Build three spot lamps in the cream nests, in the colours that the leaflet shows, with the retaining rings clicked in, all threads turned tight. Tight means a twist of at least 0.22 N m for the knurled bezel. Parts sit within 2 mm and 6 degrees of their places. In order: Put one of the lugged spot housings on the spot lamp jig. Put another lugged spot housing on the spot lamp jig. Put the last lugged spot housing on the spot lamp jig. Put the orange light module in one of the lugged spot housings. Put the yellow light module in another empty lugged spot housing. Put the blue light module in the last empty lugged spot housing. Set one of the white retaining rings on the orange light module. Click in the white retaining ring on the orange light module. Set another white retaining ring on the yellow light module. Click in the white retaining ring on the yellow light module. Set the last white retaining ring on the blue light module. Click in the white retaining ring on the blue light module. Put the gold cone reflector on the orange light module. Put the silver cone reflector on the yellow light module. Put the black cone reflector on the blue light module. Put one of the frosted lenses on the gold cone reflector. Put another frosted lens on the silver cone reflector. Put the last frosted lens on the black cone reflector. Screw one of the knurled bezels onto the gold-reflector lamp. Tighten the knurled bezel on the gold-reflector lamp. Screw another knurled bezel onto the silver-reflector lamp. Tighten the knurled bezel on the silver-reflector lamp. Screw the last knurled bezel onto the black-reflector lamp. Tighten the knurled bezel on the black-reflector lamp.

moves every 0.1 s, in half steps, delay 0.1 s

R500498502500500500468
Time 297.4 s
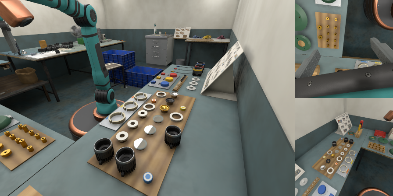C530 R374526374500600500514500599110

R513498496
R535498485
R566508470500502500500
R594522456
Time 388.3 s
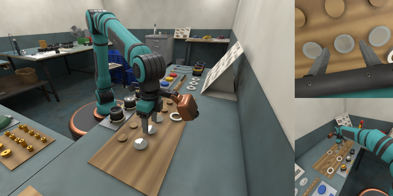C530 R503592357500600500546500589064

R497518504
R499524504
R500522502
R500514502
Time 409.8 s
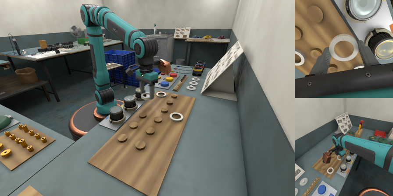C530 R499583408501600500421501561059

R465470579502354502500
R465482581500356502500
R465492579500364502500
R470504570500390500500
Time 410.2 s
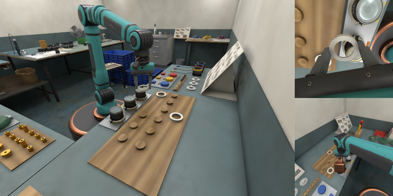C530 R494579420500600500401500489059

R475512557500424500500
R484512536500458500500
R491508519500480500500
hold
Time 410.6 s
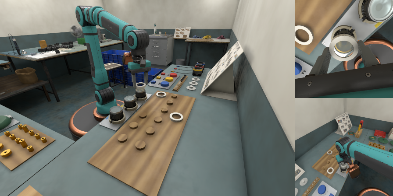C530 R491580428500600500413500450059

hold
hold
hold
R498510502
R498522502
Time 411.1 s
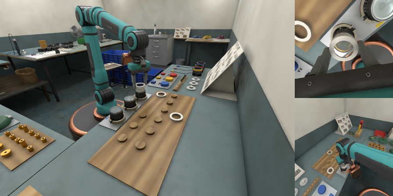C530 R491581428500600500414500448059

R500530502
R500530502
R500522502
hold
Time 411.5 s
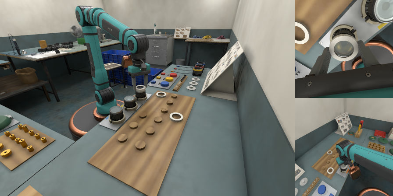C530 R491586428500600500414500448059

R498504502
hold
R498500502500500500500
hold
R498500502500508500500
R498500502500546500500
R498500502500592500500
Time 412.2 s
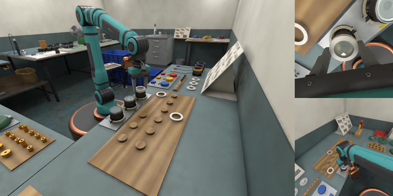C530 R491586428500600500412500452059

R497500504500630500500
R497500504500650500500
R497500504500656500500
R497500504500658500500
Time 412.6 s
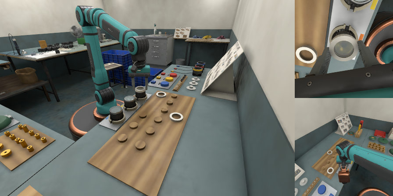C530 R491586429500600500402500521059

R499500504500660500500
R499500504500660500500
R499500504500660500500
R499500504500660500500
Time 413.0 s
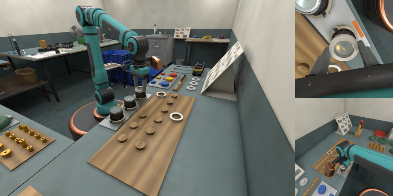C530 R491586429500600500450500586059

R499500504500660500500
R499500504500660500500
R500500502500660500500
R500500502500660500500
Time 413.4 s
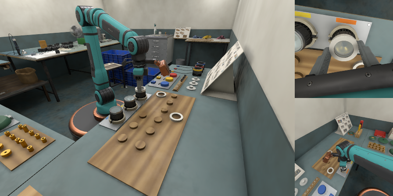C530 R491586429500600500530500595059

R500500502500660500500
R500500502500660500500
R500500502500660500500
R500500502500660500500
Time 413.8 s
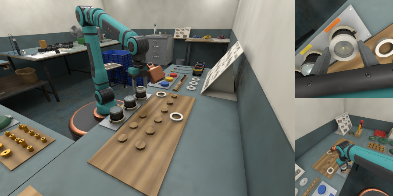C530 R491586429500600500591500541059

R500500500500660500500
R500500500500660500500
R500500500500660500500
R500500500500660500500
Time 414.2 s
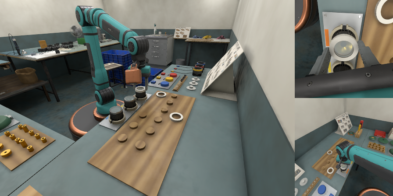C530 R491586429500600500592500460059

R500500500500660500500
R500500500500660500500
R498500500500660500500
R498500500500660500500
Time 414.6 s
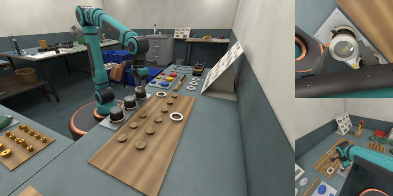C530 R491586429500600500532500405059

R498500500500660500500
R498500500500652500500
R498500500500614500500
R498500500500568500511
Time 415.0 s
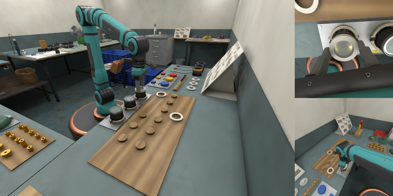C530 R491586429500600500455500411059

hold
hold
hold
R498498502500494500500
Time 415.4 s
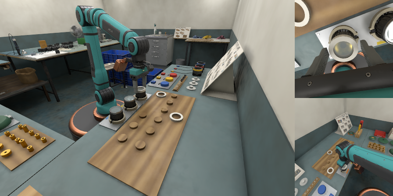C530 R491587428499600500444500417070

R500498502500454500500
R500498502500408500500
R500498502500370500500
R498496502500352500500
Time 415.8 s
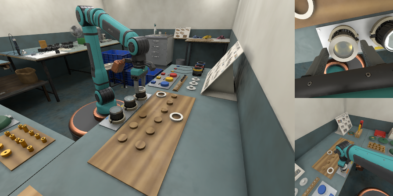C530 R491587428499600500476500403070

R498496502500344500500
R498496502500342500500
R500498502500340498500
R500498502500342498500
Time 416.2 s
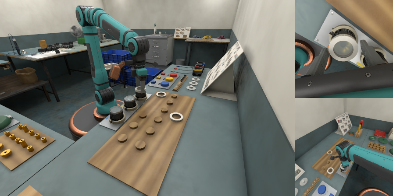C530 R491587428499600500555501416070

R498498502498342498500
R498496502498342498500
R497496504498340498500
R497496504498340500500
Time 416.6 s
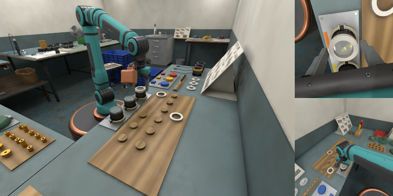C530 R491587428500600500599500484070

R500498502500340500500
R500498502500342500500
R500498502500342498500
R498498502500342498500
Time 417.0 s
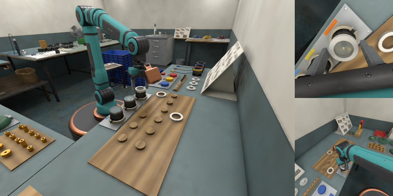C530 R491587429500600500578500563070

R498496502500342498500
R498496502500342498500
R498496502500342500500
R498498502500340500500
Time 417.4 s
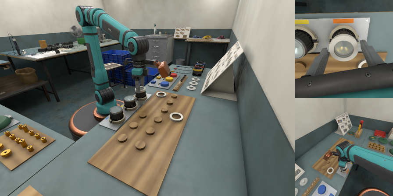C530 R491586429500600500506500600070

R498498502500340500500
R500498502502340500500
R500498502502342500500
R500496502502342500500
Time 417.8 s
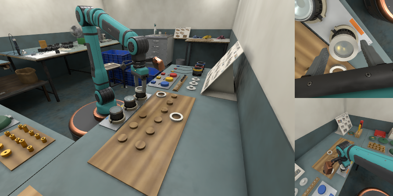C530 R491587429500600500429500571070

R498498502500342500500
R498496502500342500500
R498498502500342500500
R498498502500348500500
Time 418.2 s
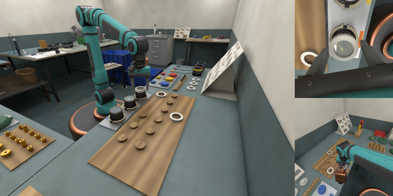C530 R491586429500600500400500495070

R500498502500388502500
R500498502500432502500
hold
hold
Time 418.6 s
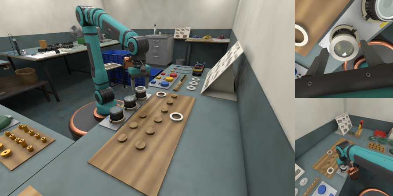C530 R491586429500600500414500449070

hold
hold
R498498502500502500482
hold
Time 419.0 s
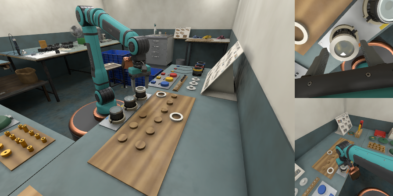C530 R491586429499600500415499448060

hold
R498498502500500498500
R498498502500508498500
R498498502500546500490
R500498502500592500500
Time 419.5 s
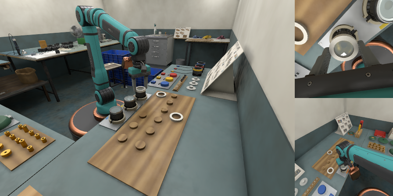C530 R491587429500600501414500450059

R500498502500630500500
R498498502500648500500
R498498502500654500500
R498498502500658500500
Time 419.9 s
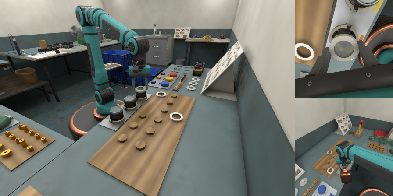C530 R491586429500600500401500511059

R498498502500658500500
R498498502500660500500
R498498502500658500500
R498498502500660500500
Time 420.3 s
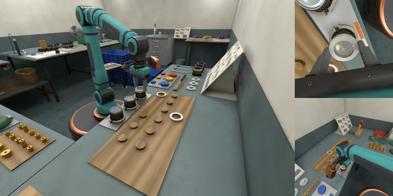C530 R491587429500600501441500581059

R498498502500658500500
R498498502498660500500
R498498502498658500500
R498498502498660500500
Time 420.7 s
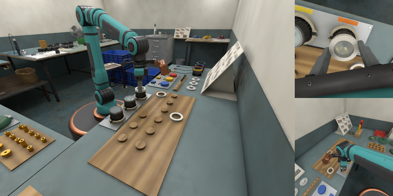C530 R491587429500600500521500598059

R498498502500658500500
R498498502500660500500
R498498502500658502500
R497498504500660502500
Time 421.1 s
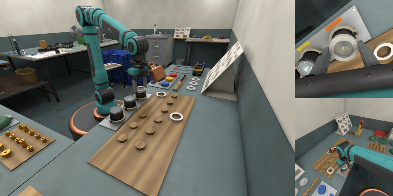C530 R491587429501600500587499550059

R499498504500658502500
R500498502500660500500
R500498502500658500500
R500498502500660500500
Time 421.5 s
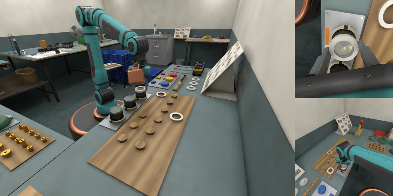C530 R491587429500600499595500469059

R500498502500658500500
R500498502500660500500
R498498502500658500500
R498498502500660500500
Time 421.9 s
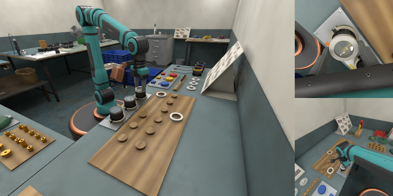C530 R491587429500600499541500409059

R498498502500658500500
R500498502500652500500
R500498502502612500500
R498498502502568500510
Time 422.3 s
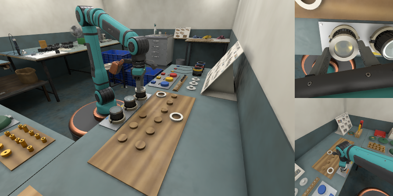C530 R491587429499600499461499408059

hold
hold
hold
R500498500500492500500
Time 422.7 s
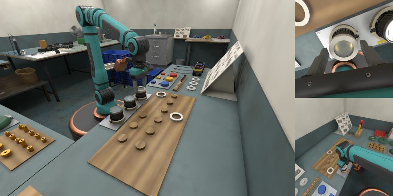C530 R491587429499600500443500418069

R500498500500452500500
R500498502500406500500
R500498502500370498500
R498498502500350498500
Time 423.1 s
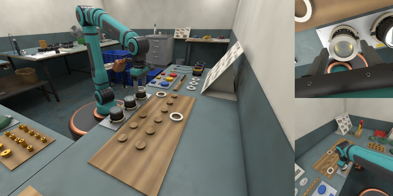C530 R491587429499600501467500406069

R498498502498344498500
R498498502498342500500
R498498502498342500500
R500496502498342500500
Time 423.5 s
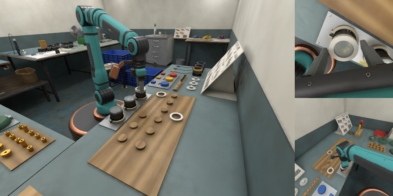C530 R491587429500600500545500411069

R500496502500340500500
R500496502500340498500
R498498502500340498500
R498498502500342498500
